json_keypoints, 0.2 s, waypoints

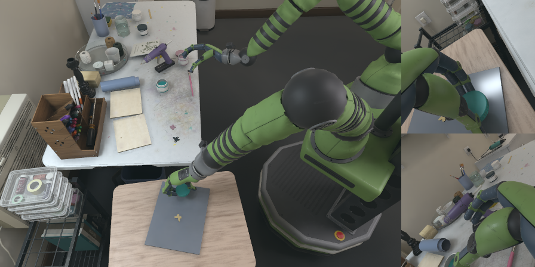R 714 258 865, 45 83 -33, 89 -45 10, 83, tips 15 -7 143, 23 90 144, 6 91 144. L 373 643 693, 0 0 -100, -60 -80 0, 56, tips 15 -2 146, 23 -73 144, 5 -73 144. Camera 44 892 1569, 42 -44 -80, -73 -68 -1
{"right": {"points": [659.9, 158.8, 904.2, 668.6, 281.2, 859.7, 759.9, 235.3, 869.7], "thumb": [15.5, -7.2, 143.4], "index": [22.9, 90.4, 143.7], "middle": [6.2, 90.7, 143.6]}, "left": {"points": [372.5, 643.2, 813.1, 350.0, 612.3, 693.3, 395.1, 673.0, 693.0], "thumb": [15.1, -2.4, 145.6], "index": [22.8, -73.3, 144.3], "middle": [5.5, -72.7, 143.8]}}

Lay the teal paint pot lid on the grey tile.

{"right": {"points": [659.3, 158.6, 904.5, 667.9, 281.0, 860.0, 759.2, 235.1, 870.0], "thumb": [15.2, -9.2, 142.2], "index": [22.9, 90.6, 143.8], "middle": [6.2, 90.9, 143.6]}, "left": {"points": [364.8, 648.3, 795.5, 347.1, 623.8, 675.5, 383.0, 672.2, 675.5], "thumb": [16.0, -16.0, 147.6], "index": [21.5, -61.3, 141.7], "middle": [5.6, -66.0, 141.8]}}
